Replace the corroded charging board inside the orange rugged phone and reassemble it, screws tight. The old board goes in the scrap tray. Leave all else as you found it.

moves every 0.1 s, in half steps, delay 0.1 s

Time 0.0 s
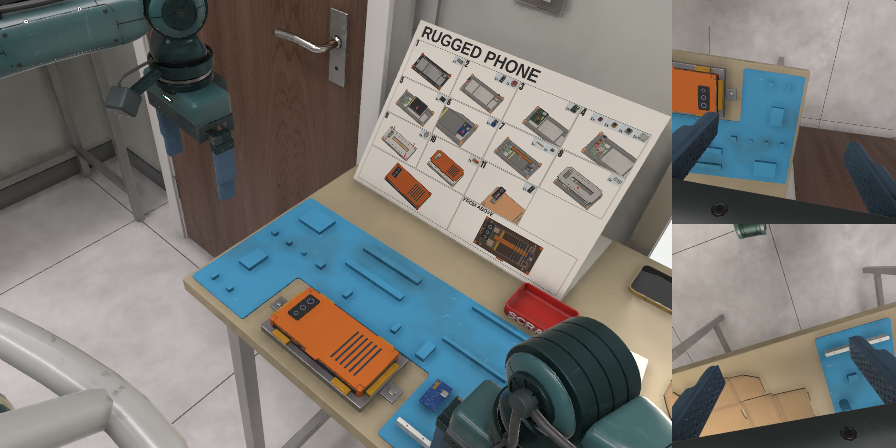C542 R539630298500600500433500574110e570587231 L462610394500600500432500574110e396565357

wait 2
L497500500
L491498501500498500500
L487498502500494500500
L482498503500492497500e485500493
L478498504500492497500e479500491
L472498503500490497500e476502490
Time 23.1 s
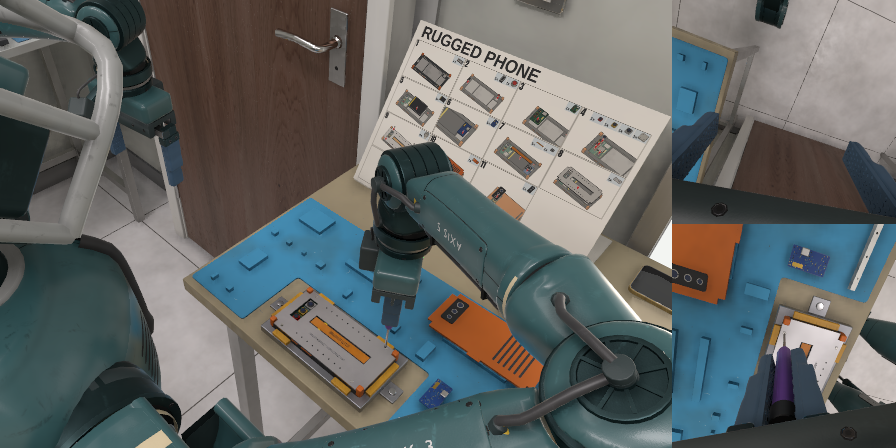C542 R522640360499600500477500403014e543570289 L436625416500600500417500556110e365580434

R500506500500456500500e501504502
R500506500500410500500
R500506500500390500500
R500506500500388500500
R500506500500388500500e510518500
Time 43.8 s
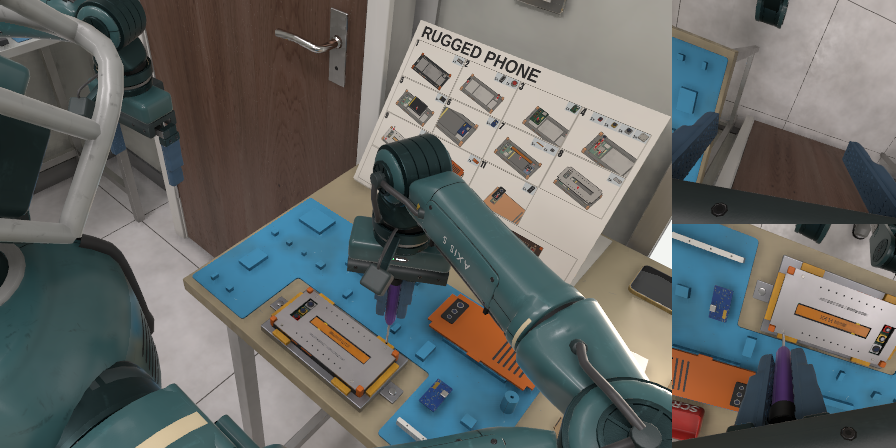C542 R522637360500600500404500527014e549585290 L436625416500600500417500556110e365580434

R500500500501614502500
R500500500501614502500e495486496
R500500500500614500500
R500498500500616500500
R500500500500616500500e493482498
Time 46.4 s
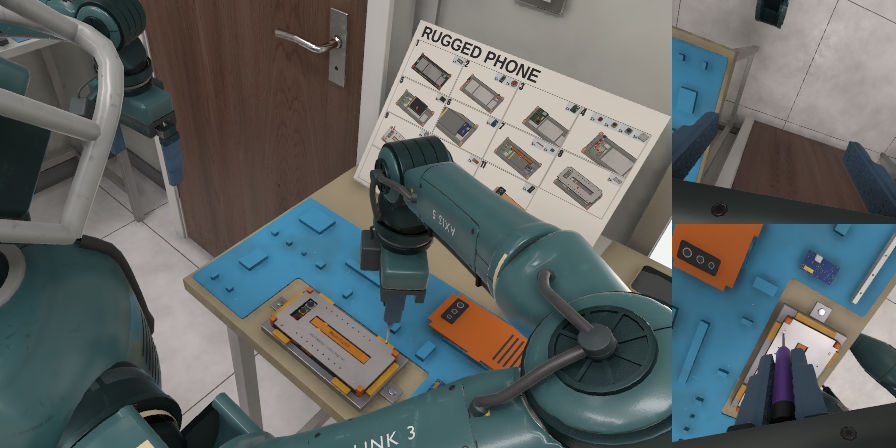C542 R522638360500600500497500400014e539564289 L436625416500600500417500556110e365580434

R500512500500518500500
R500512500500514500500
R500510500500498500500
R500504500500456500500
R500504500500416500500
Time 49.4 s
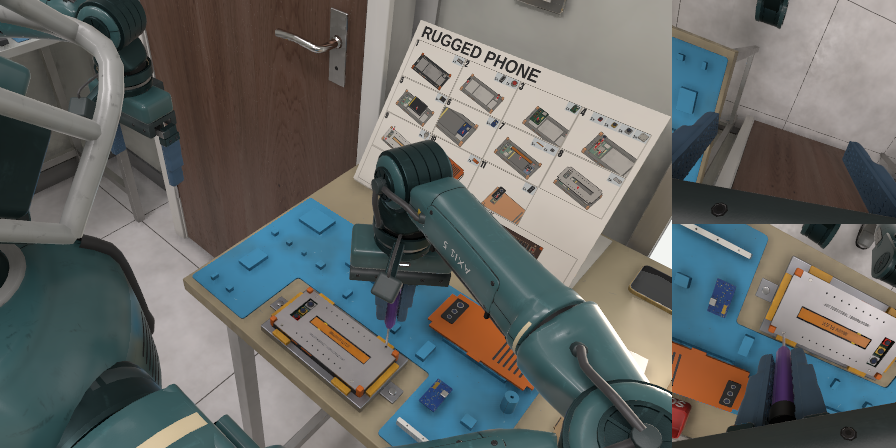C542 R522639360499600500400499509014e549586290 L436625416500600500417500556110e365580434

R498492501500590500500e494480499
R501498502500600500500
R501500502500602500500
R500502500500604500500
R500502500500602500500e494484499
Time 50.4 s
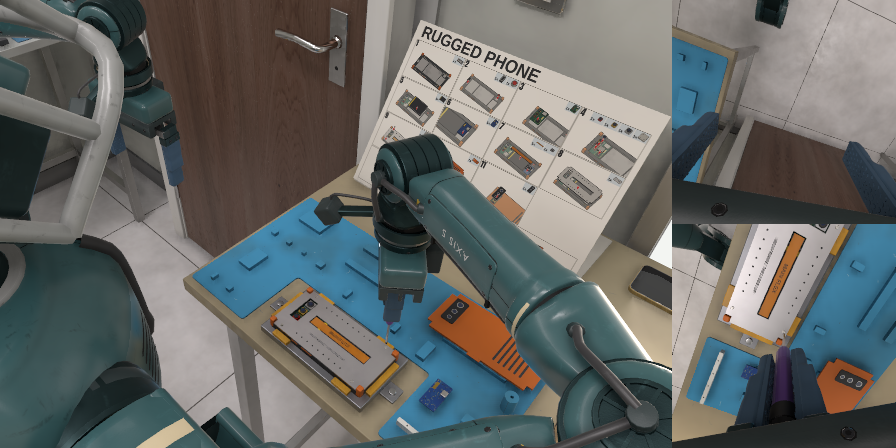C542 R522637360500600500508500600014e547579290 L436625416500600500417500556110e365580434

hold
R500506500500508500500
R500512500500516500500
R500514500500512500500
R500510500500498500500
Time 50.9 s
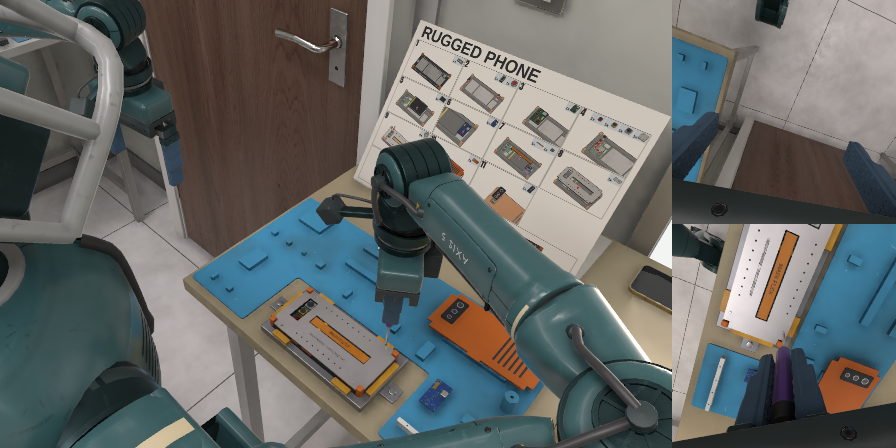C542 R522639360500600500515500599014e548580290 L436625416500600500417500556110e365580434

R500504500500464500500e500500500
R500504500500430500500
R500504500500410500500
R500504500500408500500
R502504499500406500500e503510500
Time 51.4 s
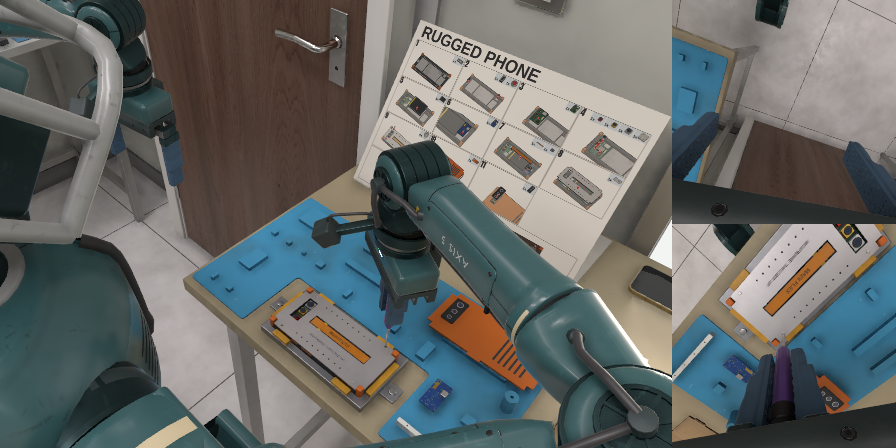C542 R522639360499600500467500594014e548581290 L436625416500600500417500556110e365580434

R502504499500406500500
R500504500499408498500
R500504500499406498500
R500504500500406500500e503510500
R502502499500416500500
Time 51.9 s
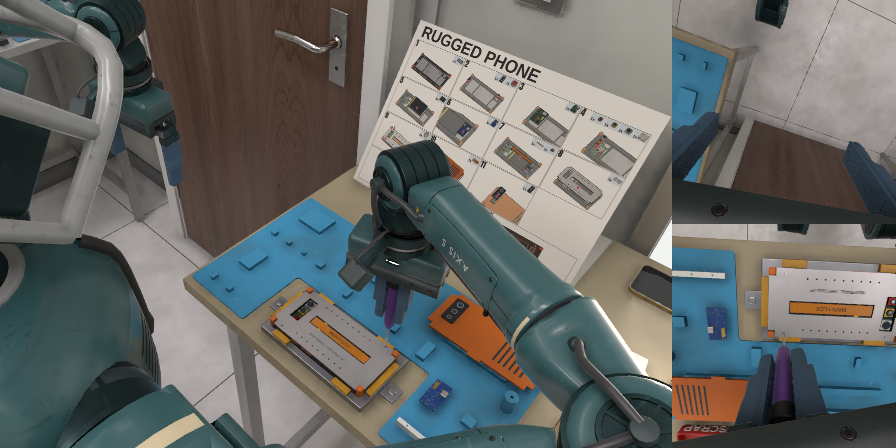C542 R522639360500600500411500546014e549585290 L436625416500600500417500556110e365580434

R502494499500460500500
R500484500500504500500
R500484500500516500500
R500492500500508500500
hold
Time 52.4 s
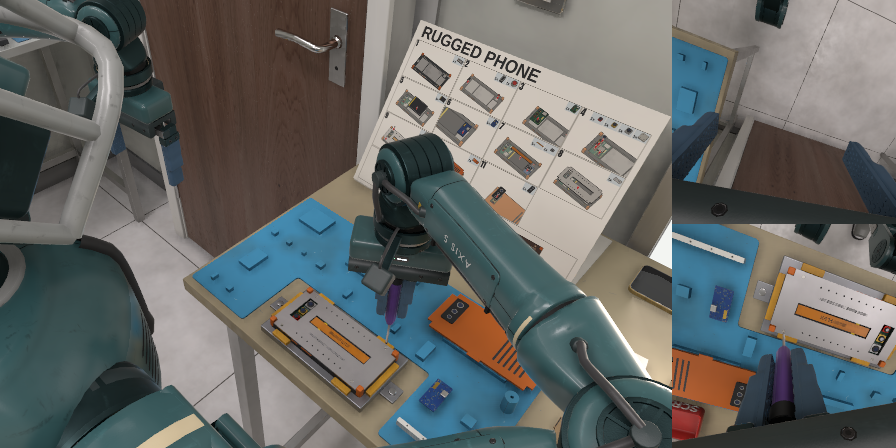C542 R522637360499600500402500519014e549585290 L436625416500600500417500556110e365580434

hold
R485500483500514500500
R469502468500526500500
R463502460500530500500
R463502460500530500500e496488478
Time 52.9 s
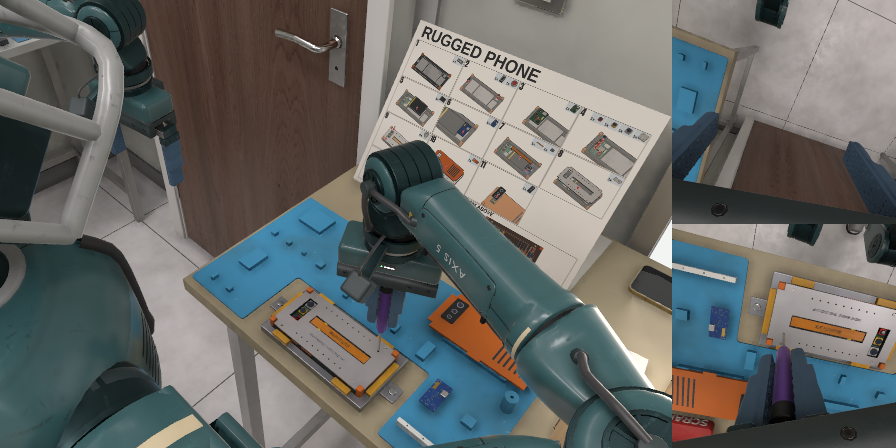C542 R518637356500600500405500531014e549584288 L436625416500600500417500556110e365580434

R463502460500532500500
R464500462498536501500
R478500477498562501500
R492500493500590500500e495486494
R500500500500606500500e493482498
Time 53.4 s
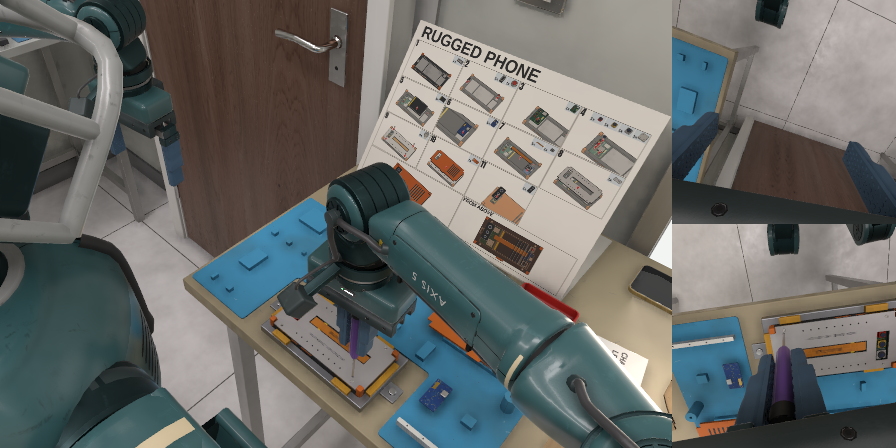C542 R511637348500600500421500562014e548582283 L436625416500600500417500556110e365580434

R500500500500608500500
R500500500500610500500e495484496
R500500500500610500500
R500500500500610500500e492480496
R500500500501608502500
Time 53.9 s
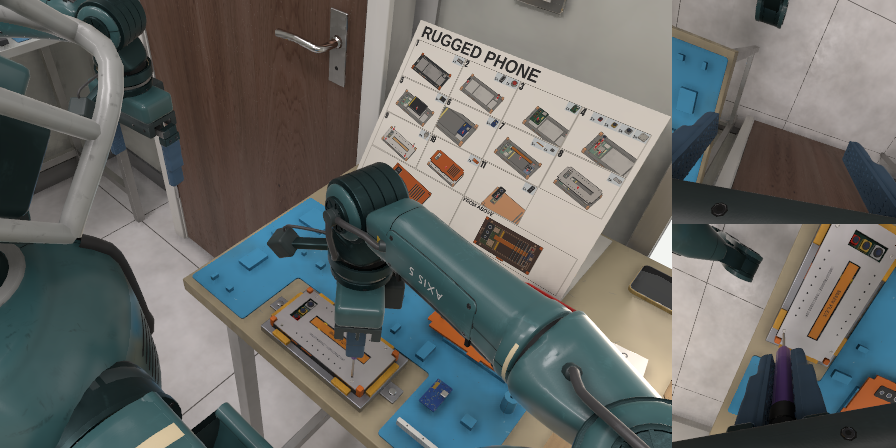C542 R510637348500600499508501600014e547578282 L436625416500600500417500556110e365580434

R500500500500610500500
R500500500500610500500e490480497
R500500500500610500500
R500498500502608499500
R500500500500608500500e489478498
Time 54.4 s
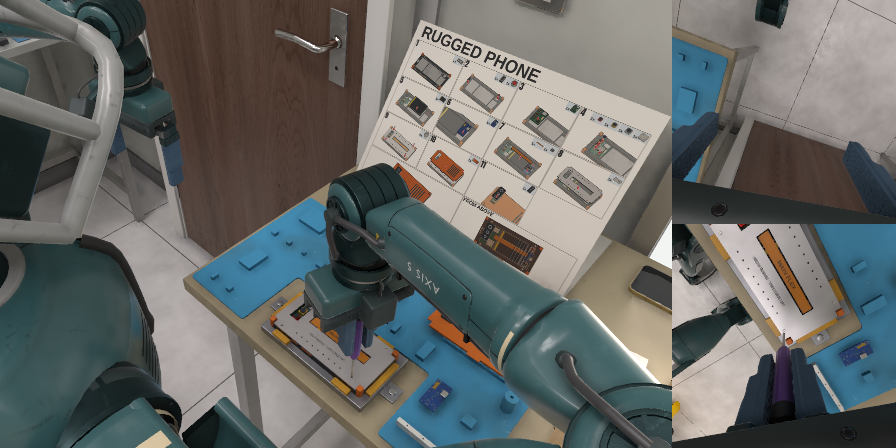C542 R510638348499600500592501539014e544573281 L436625416500600500417500556110e365580434

R500500500500610500500
R500500500500610500500
R500500500500608500500e487476499
R500500500500608500500
R500498500500610500500
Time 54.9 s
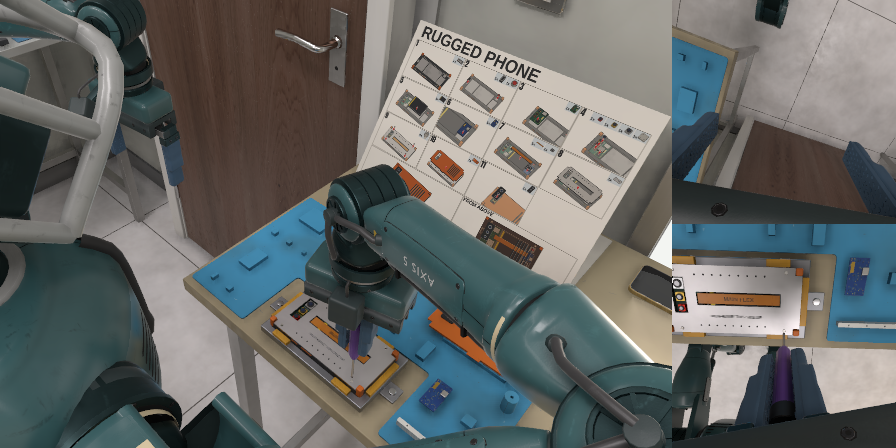C542 R510638348500600500583500444014e542567281 L436625416500600500417500556110e365580434

R500500500500608500500e483474500
R500500500500610500500
R500500500500608500500e488484501
R500502500500608500500e494494502
R500502500500610500500
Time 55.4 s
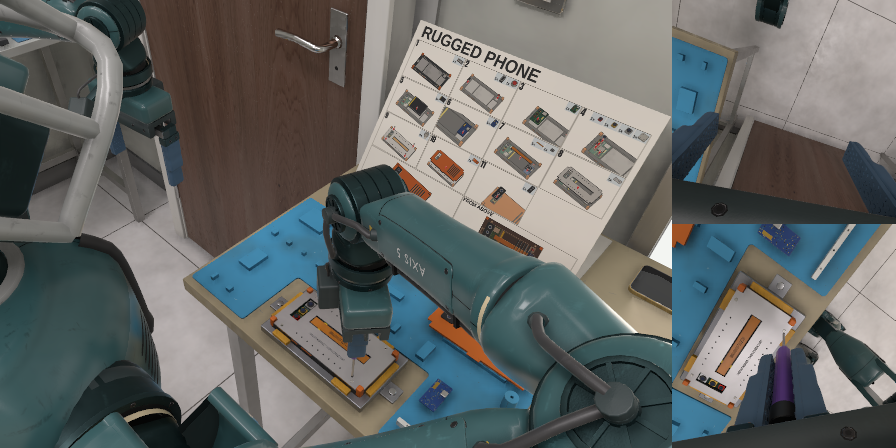C542 R510638348500600500499500400014e538561281 L436625416500600500417500556110e365580434

R500502500500602500500
R500500500500566500500
hold
hold
R500500500500500500500
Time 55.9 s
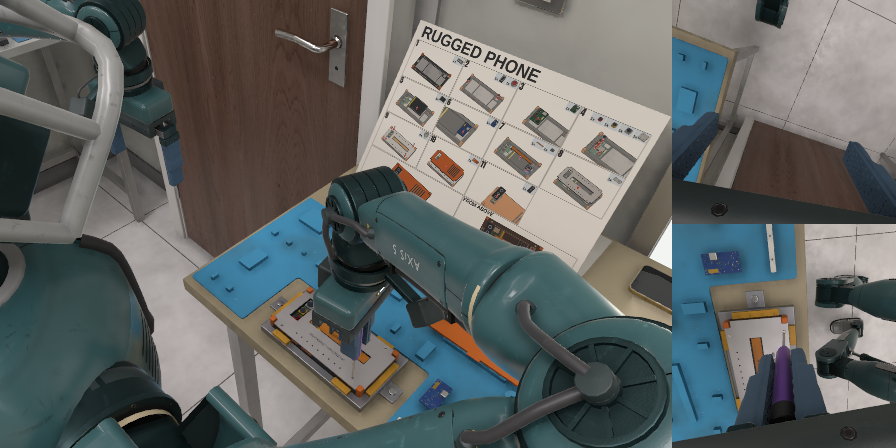C542 R510638348500600500443500418014e535558281 L436625416500600500417500556110e365580434

hold
R500500500500494500500
R500500500500466500500
R498500501500434500500
R500500500500416500500
R500498500500414500500e513518498
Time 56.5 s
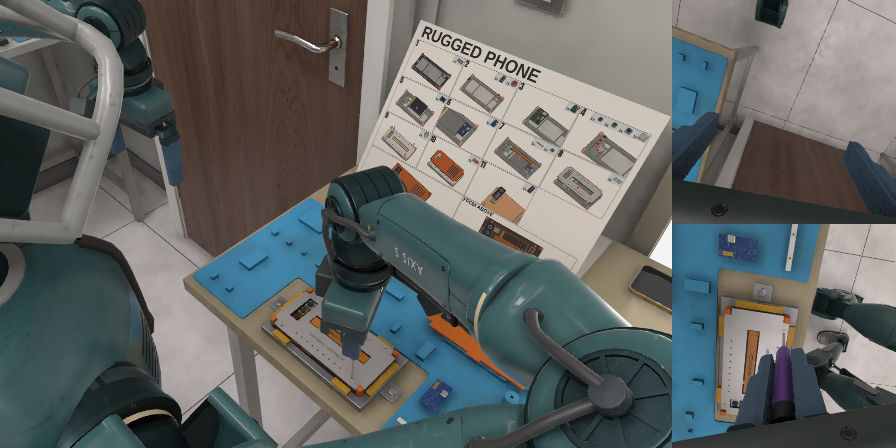C542 R510638348500600500472500404014e537561281 L436625416500600500417500556110e365580434

R499498498500416500500
R500500500500414500500
R500500500500414500500
R500502500500418500500e510516500
R500508500500434500500
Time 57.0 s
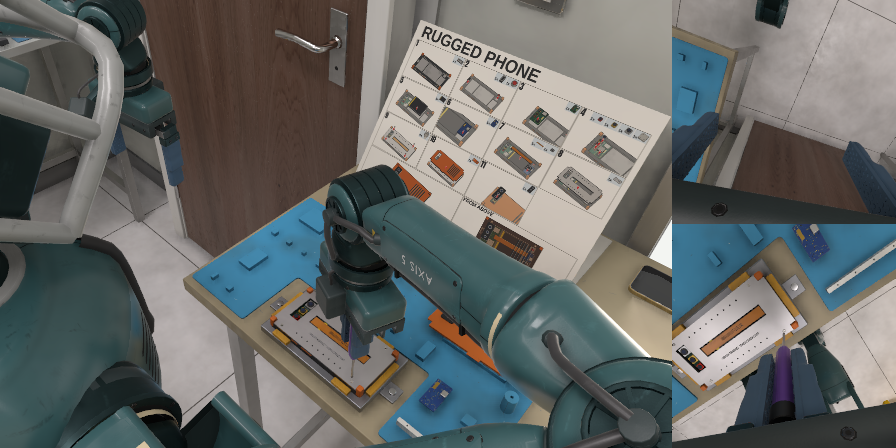C542 R510638348500600500548500412014e541566281 L436625416500600500417500556110e365580434

R500512500500454500500
R500512500500476500500
R500508500500484500500
R500504500500454500500
R500504500500416500500e508516501
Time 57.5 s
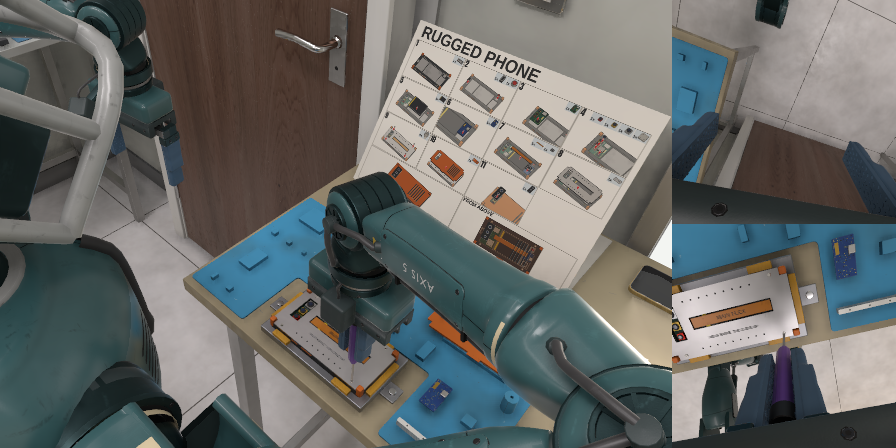C542 R510640348500600500572500431014e542569282 L436625416500600500417500556110e365580434

R500504500500394500500
R500504500500390500500
R500504500500388500500e510520500
R500504500500388500500
R500504500500390500500e508518501
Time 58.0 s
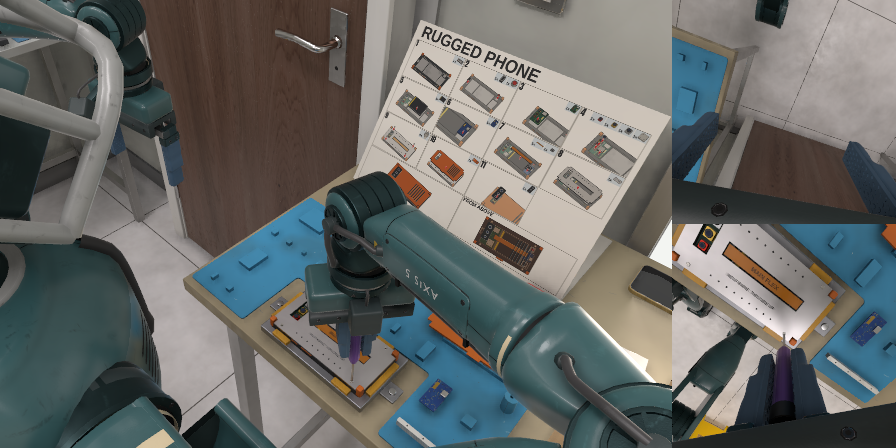C542 R510640348500600500597500523014e545574282 L436625416500600500417500556110e365580434

R500504500500390500500
R500504500500390500500e507516500
R500504500500388500500
R500504500500390500500
R501504502500388500500e507516502
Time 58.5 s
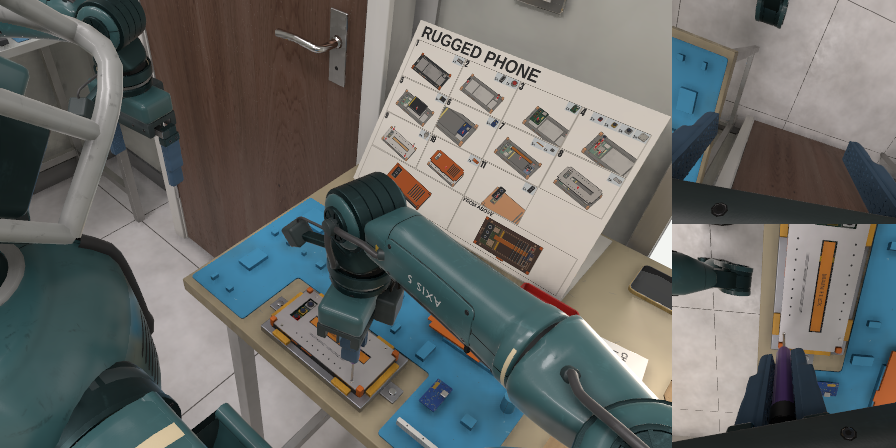C542 R510640348500600500532500595014e547578282 L436625416500600500417500556110e365580434

R501504502500388500500
R500504500500388500500
R500504500500390500500e504516502
R500504500500388500500
R500504500500388500500
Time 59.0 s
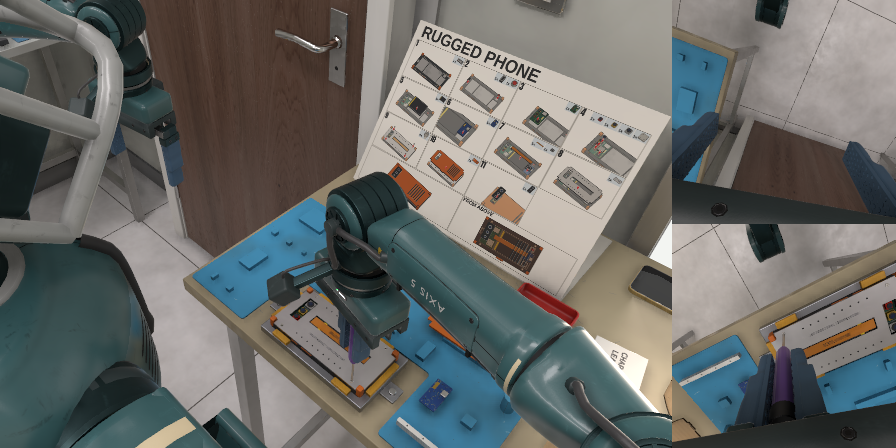C542 R510640348500600500437500578014e548583283 L436625416500600500417500556110e365580434

R500504500500388500500e504512502
R500504500500388500500
R500502500500400500500
R501492502500450500500
R501482502500510500500
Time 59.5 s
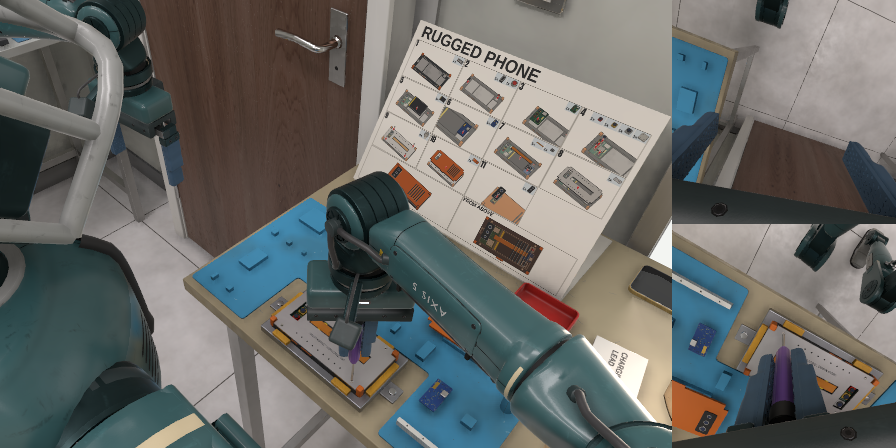C542 R510640347499600500400499500014e550586283 L436625416500600500417500556110e365580434

R500484500500562500500e495480496
R499494498500596500500e494478495
R500498500500612500500
R500500500500612500500
R500500500500612500500e493482498
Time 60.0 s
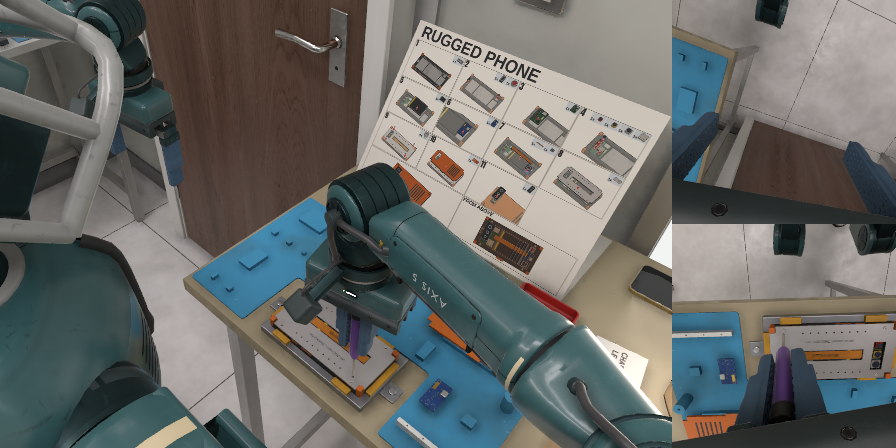C542 R510637348500600500415500552014e549583283 L436625416500600500417500556110e365580434

R500500500500614500500
R500500500500616500500
R500500500501614502500e492482496
R500500500501614502500
R500498500500614500500
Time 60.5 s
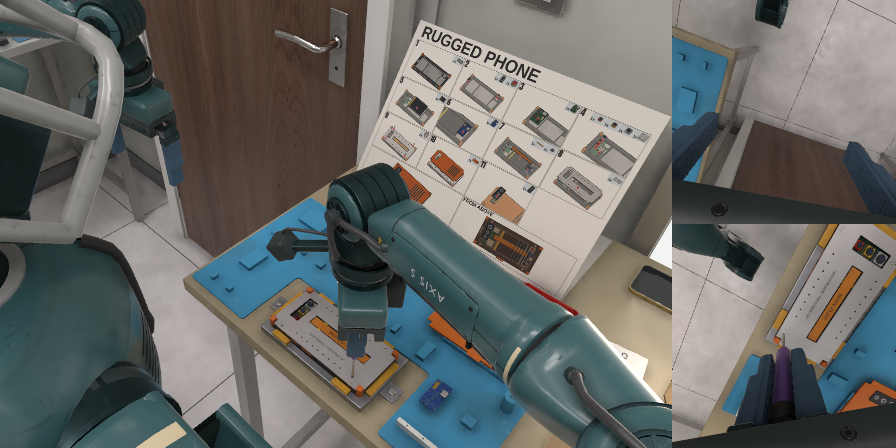C542 R511637348500600500512500599014e547579282 L436625416500600500417500556110e365580434

R500500500500614500500e492480499
R500500500500614500500
R500500500500614500500
R500500500500614500500e489478498
R500500500500614500500
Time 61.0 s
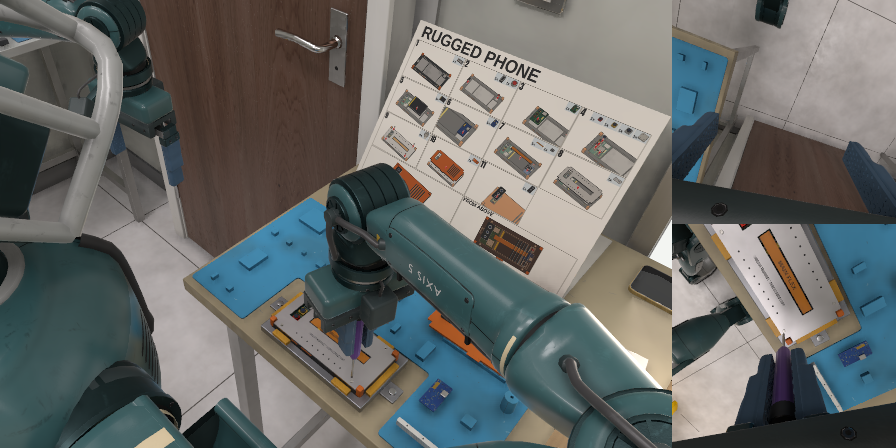C542 R510637348500600500592500540014e545574281 L436625416500600500417500556110e365580434

R500500500500616500500
R500500500500616500500e486476498
R500500500500614500500
R500500500500614500500
R500500500500614500500e486474501
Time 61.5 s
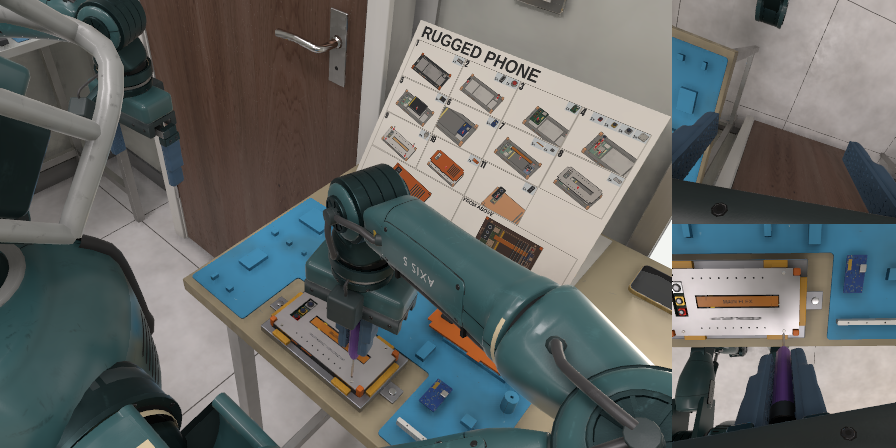C542 R510637348500600500580500440014e542568281 L436625416500600500417500556110e365580434

R500502500500614500500
R497502500500606500500
R500502500500566500500
R500500500500526500500
R500500500
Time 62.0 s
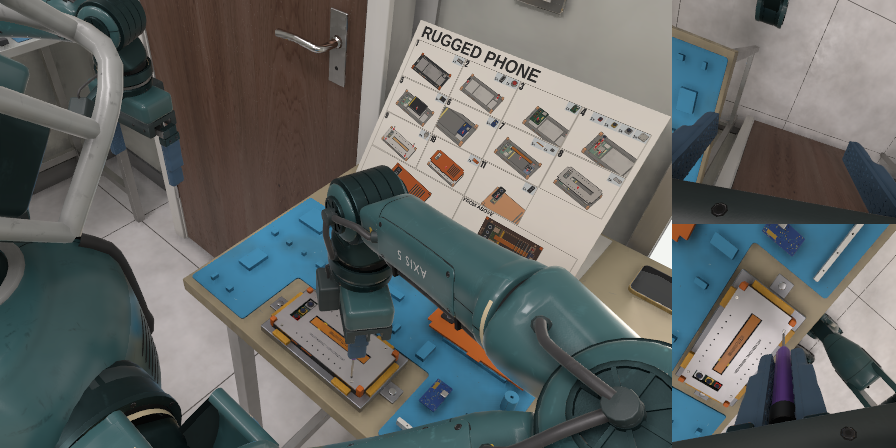C542 R510638348500600500512500401014e539562281 L436625416500600500417500556110e365580434

hold
R500500500500500500500
R500500500500504500500
R502500499500508500500
R502506499500518500500e493492500
R500512500500528500500
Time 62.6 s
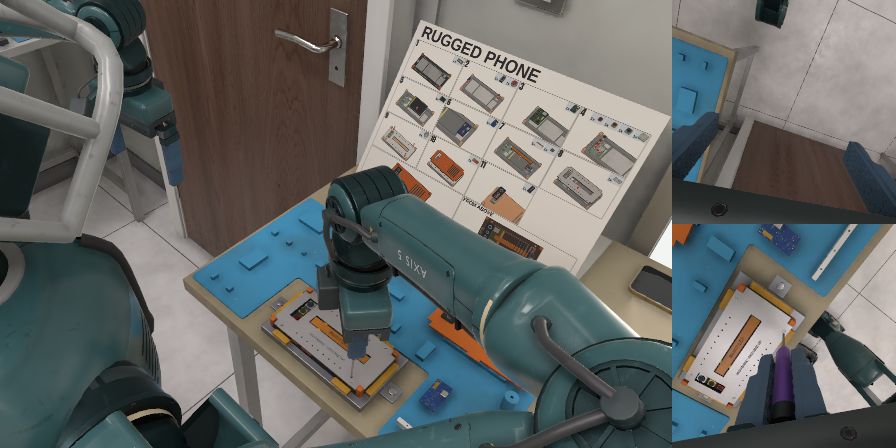C542 R510638348500600500509500400014e538562281 L436625416500600500417500556110e365580434

R499512498500520500500
R500508500500500500500e511516502
R500504500500456500500e523534501
R500504500500414500500
R500504500500392500500
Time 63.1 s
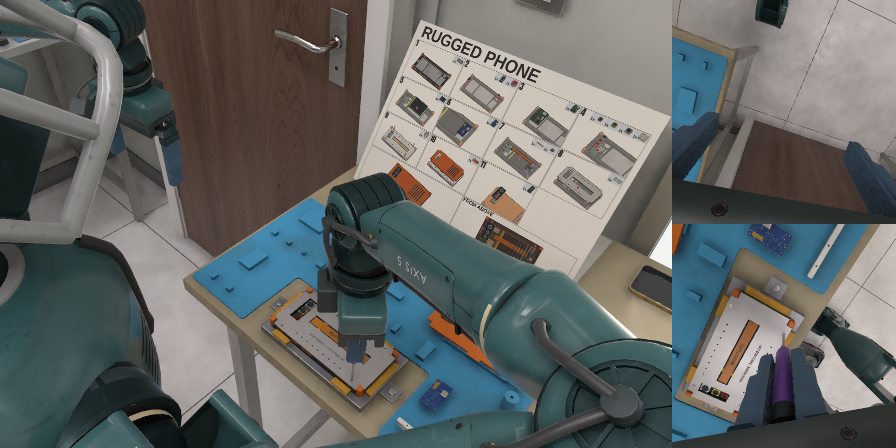C542 R510640347500600500507500400014e540564281 L436625416500600500417500556110e365580434

R500504500500388500500e514524502
R500504500500386500500
R500504500500388500500
R500504500500388500500e511522502
R500502500498386501500
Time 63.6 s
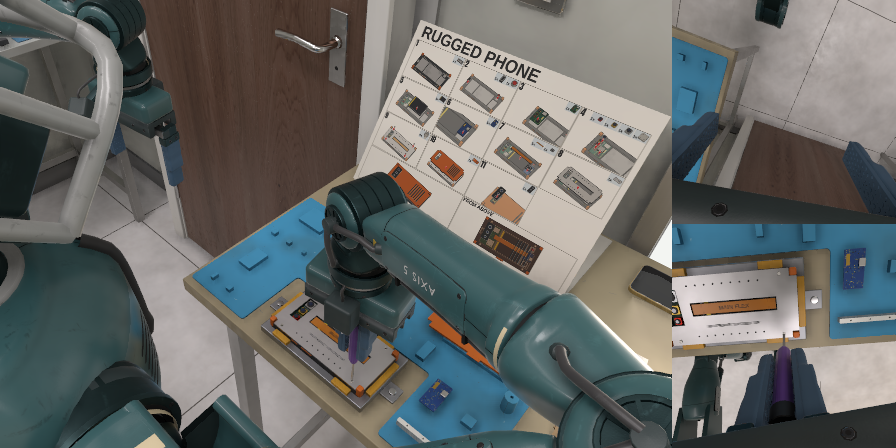C542 R510640348500600500588500452014e544571282 L436625416500600500417500556110e365580434

R500502500500386500500
R500504500500386500500e508520501
R500504500500386500500
R500504500500386500500
R500504500498388501500e509516499
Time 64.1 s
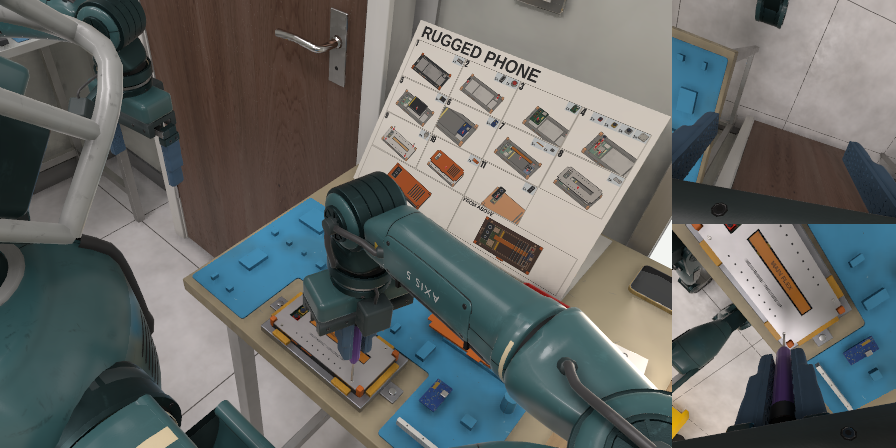C542 R510640348500600500587500550014e546576282 L436625416500600500417500556110e365580434

R500504500500386500500
R500504500500386500500
R502502499500388500500e506516501
R502502499500386500500
R500502500500386500500
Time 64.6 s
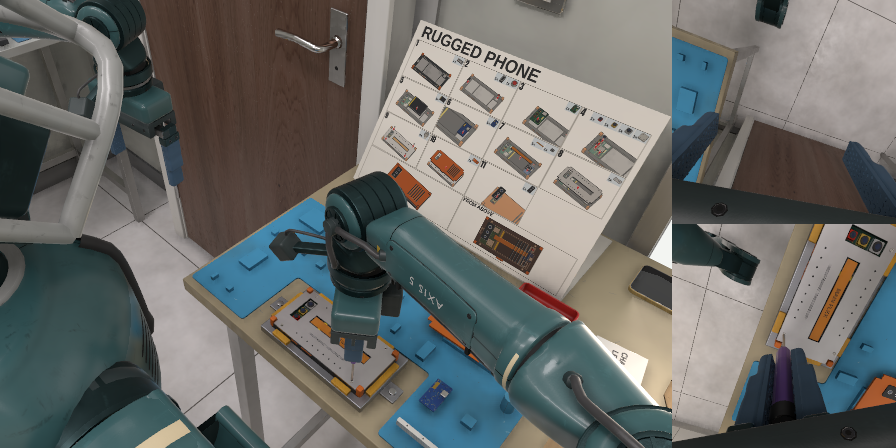C542 R510640348500600500504500600014e548580282 L436625416500600500417500556110e365580434

R500502500499388498500e505514506
R500502500499390498500
R500502500500388500500e504512502
R500502500500388500500
R500502500500388500500
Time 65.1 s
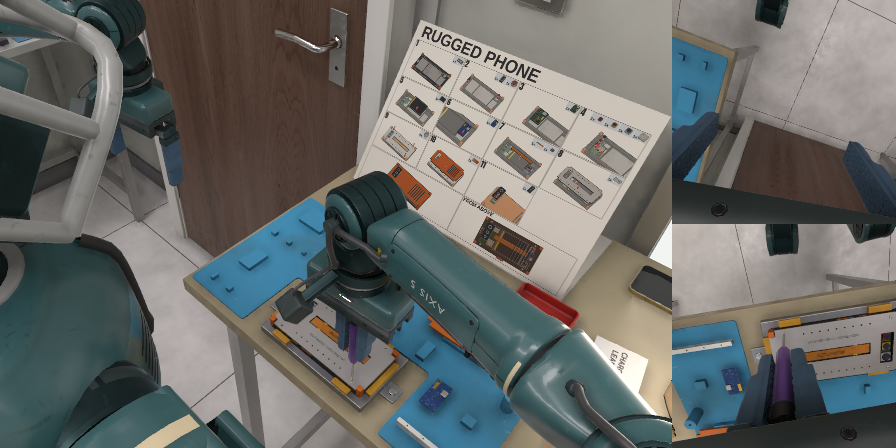C542 R510640348500600500417500555014e549584283 L436625416500600500417500556110e365580434

R500500500500400500500e502512503
R500492500500450500500
R500482500500508500500
R500484500500564500500
R500492500500596500500e493482498
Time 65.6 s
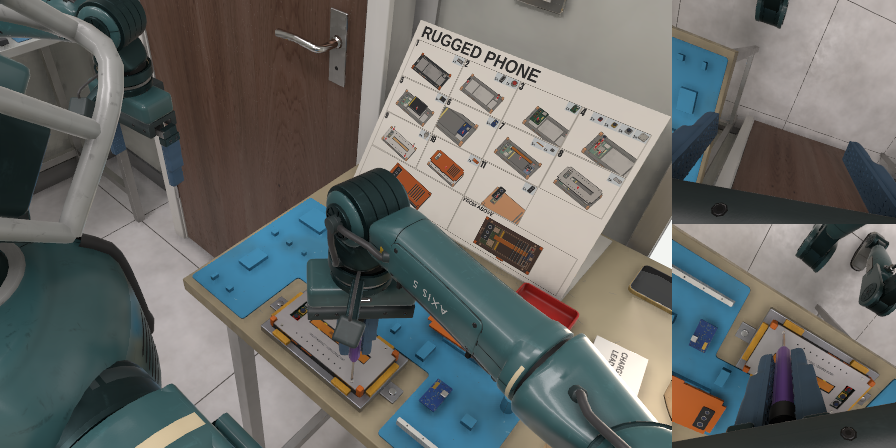C542 R510638347500600500400500500014e550586283 L436625416500600500417500556110e365580434

R500500500500610500500e493480498
R501500502500614500500
R500500500500614500500
R500500500501614502500e492482496
R500500500501612502500
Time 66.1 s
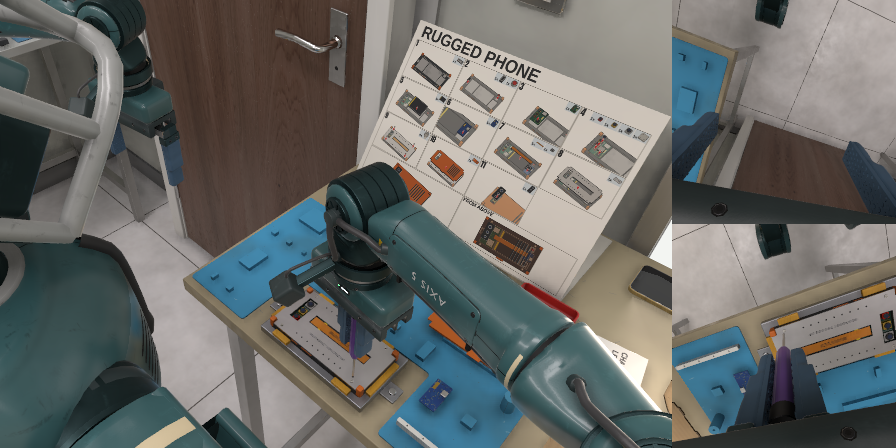C542 R510637348500600500435500576014e548582283 L436625416500600500417500556110e365580434

R500498500500612500500
R500500500500614500500e493482498
R500500500500616500500
R500500500500614500500
R500500500500614500500e490480497
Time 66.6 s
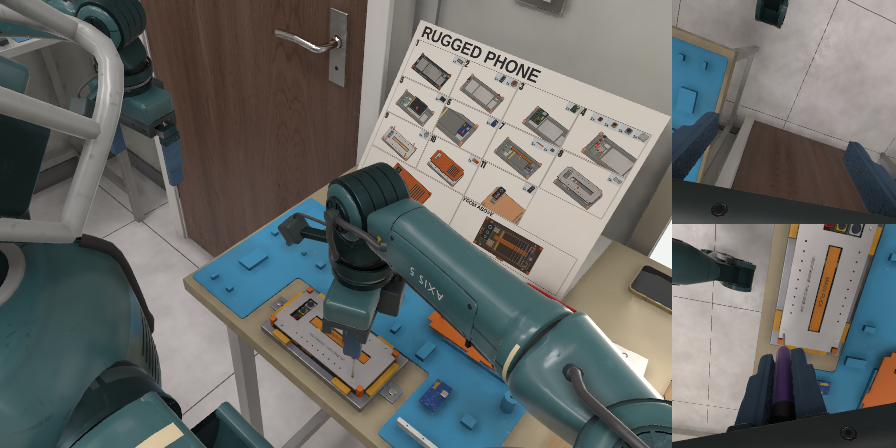C542 R510637348500600500533500594014e546577282 L436625416500600500417500556110e365580434

R500500500500614500500
R500498500500612500500
R500500500500614500500e490478497
R500500500500614500500
R500500500500616500500e488474497
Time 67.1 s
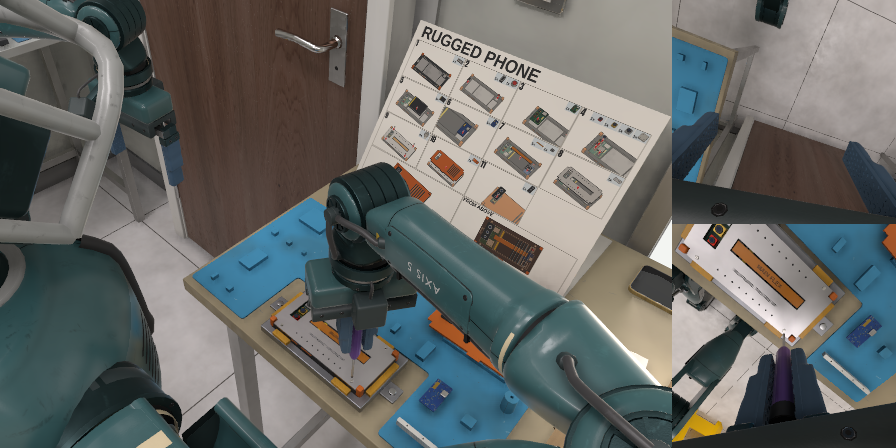C542 R510637347499600499600501510014e544572281 L436625416500600500417500556110e365580434

R500500500500614500500
R500500500500614500500
R499502498500614500500e483476497
R500502500500616500500
R500500500500606500500
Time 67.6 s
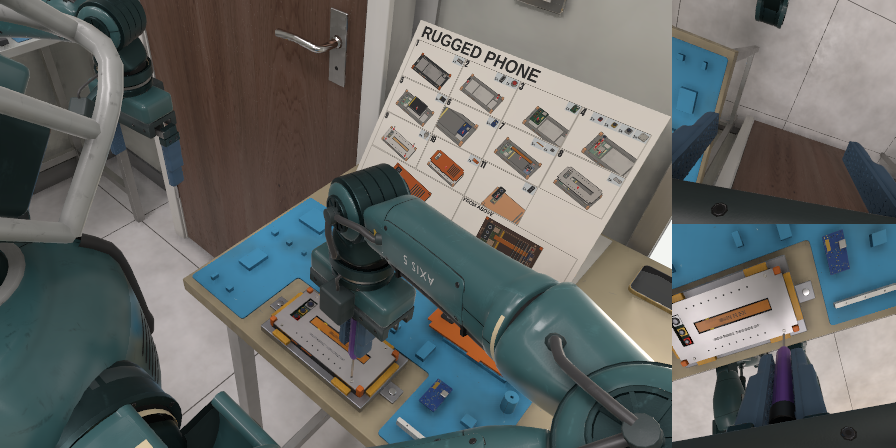C542 R510637348499600500567500425014e541566281 L436625416500600500417500556110e365580434

R500500500500568500500
hold
R500500500500504500500
hold
R500500500500502500500
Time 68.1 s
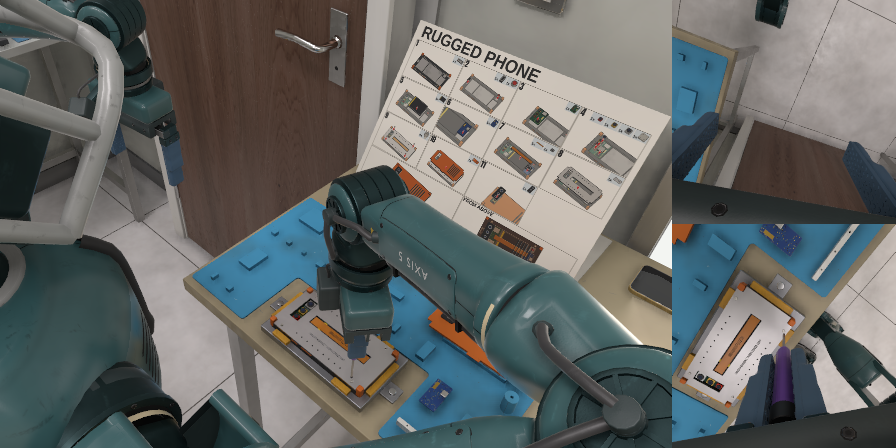C542 R510638347499600500511500401014e539563280 L436625416500600500417500556110e365580434

R500506500500514500500
R500512500500524500500
R500514500500518500500
R500510500500500500500
R500506500500456500500e505506504
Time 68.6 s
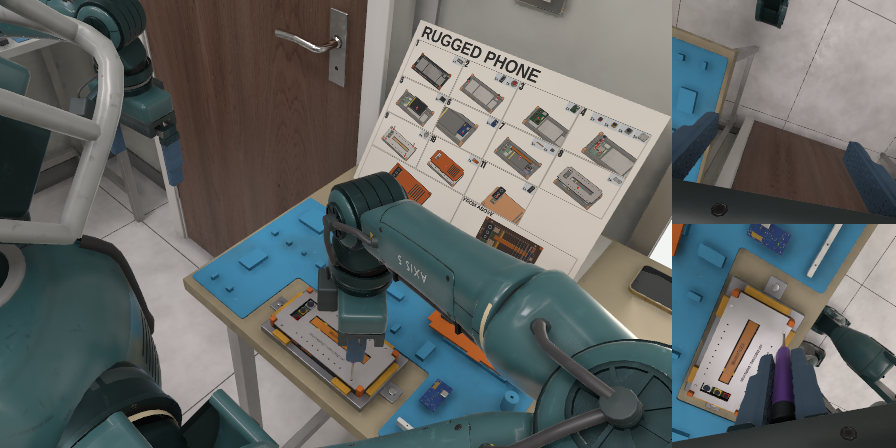C542 R510640347499600500499500400014e539563281 L436625416500600500417500556110e365580434

R500506500500414500500
R500506500500394500500
R500506500500388500500e516526501
R500506500500386500500
R500506500500386500500
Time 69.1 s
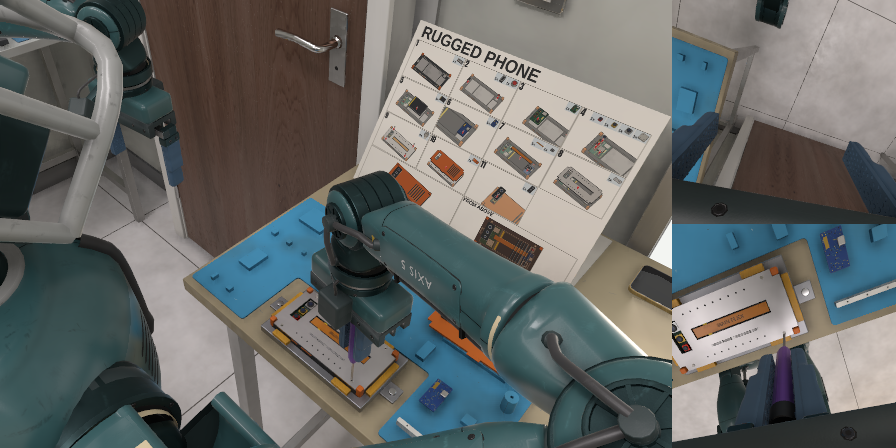C542 R510640348500600500571500430014e541567281 L436625416500600500417500556110e365580434

R502506499500388500500e511522502
R502506499500388500500
R500506500500388500500
R500506500500388500500e510522503
R500506500500388500500
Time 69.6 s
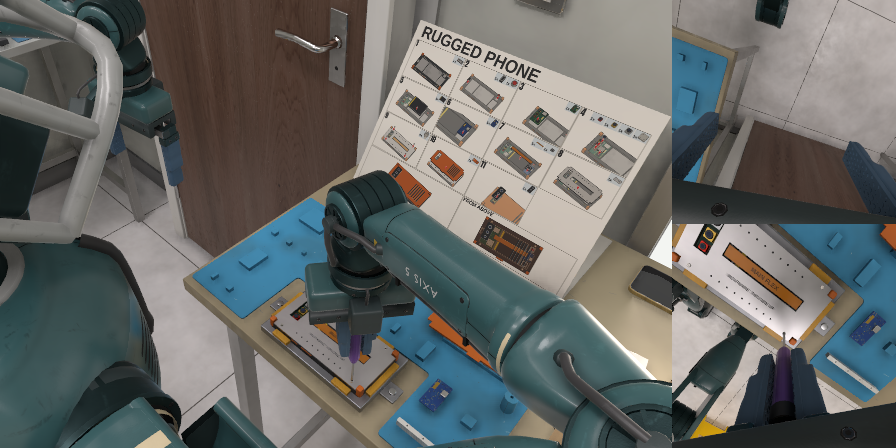C542 R510640348500600500597500523014e544573282 L436625416500600500417500556110e365580434

R500506500500388500500
R502506499498386501500e508518501
R502506499498388501500
R502506499500388500500
R502506499500386500500e507518502
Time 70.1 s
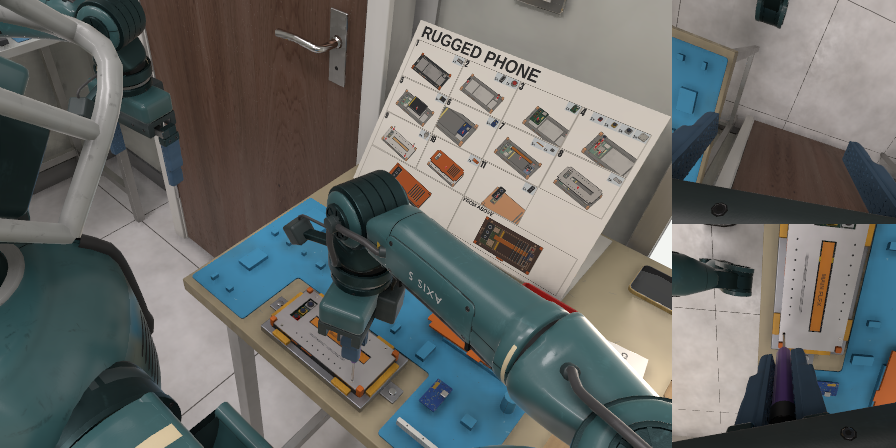C542 R510640348500600500533500594014e546577282 L436625416500600500417500556110e365580434

R500506500500386500500
R500506500500390500500
R500506500500388500500e507518502
R502506499500386500500
R500506500500386500500e504514502
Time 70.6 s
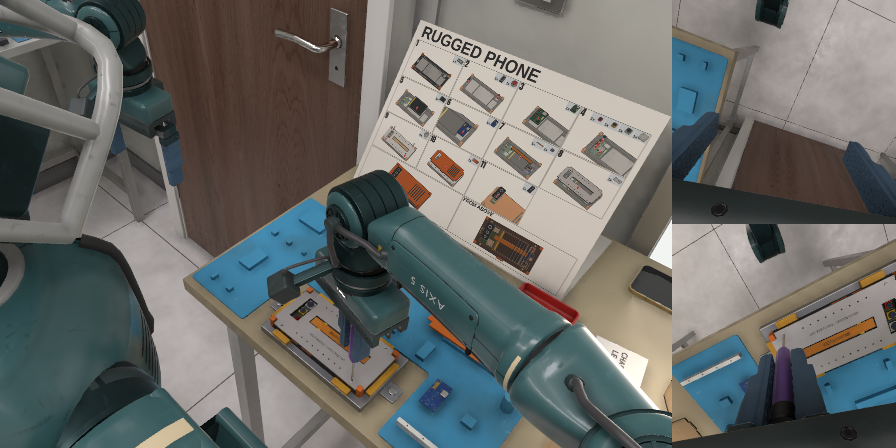C542 R510640348500600500437500578014e548582283 L436625416500600500417500556110e365580434

R500506500500388500500
R500506500500386500500
R500504500500396500500e504512502
R500494500500448500500
R500484500500508500500
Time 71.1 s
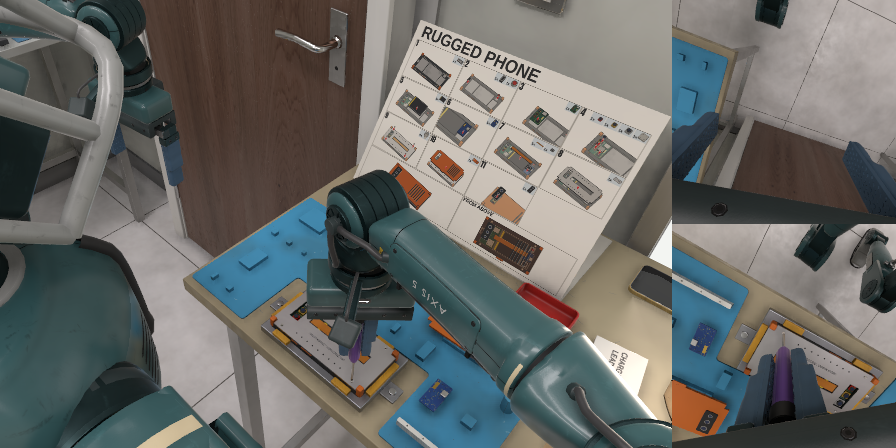C542 R510639348499600500400499495014e549585283 L436625416500600500417500556110e365580434

R500484500500562500500
R500492500500596500500e495484496
R500500500500612500500e495482496
R500500500500612500500
R500500500500614500500e495484496
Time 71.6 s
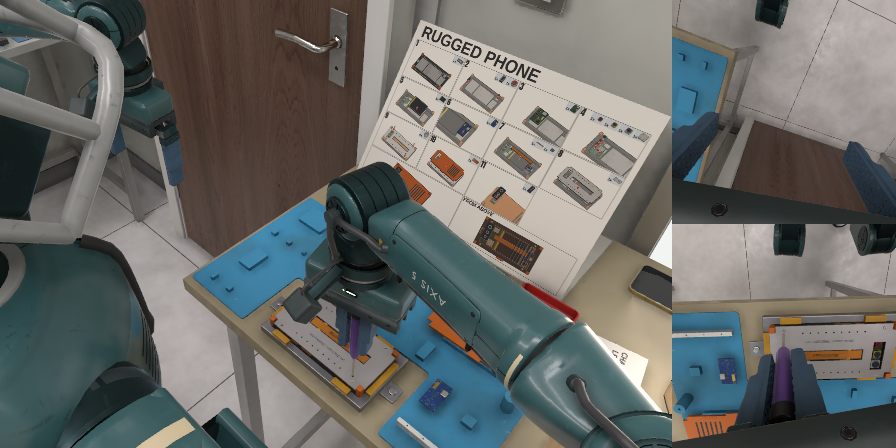C542 R510637348500600500421500561014e548582283 L436625416500600500417500556110e365580434

R500500500500614500500
R500500500500614500500e494482495
R500500500501614502500
R502500499500614500500e492480493
R500500500500616500500
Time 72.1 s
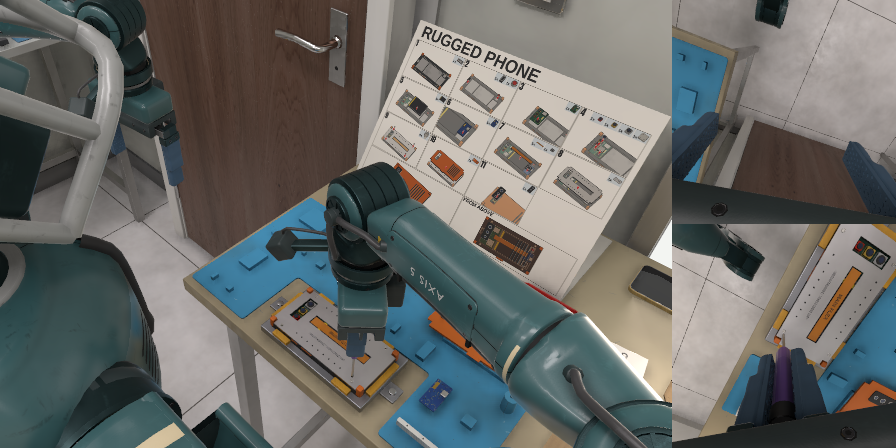C542 R510637348499600500512500599014e547578282 L436625416500600500417500556110e365580434

R500498500500616500500
R500500500500614500500e490480497
R500500500500614500500
R500500500500612500500
R500500500500614500500e489478498
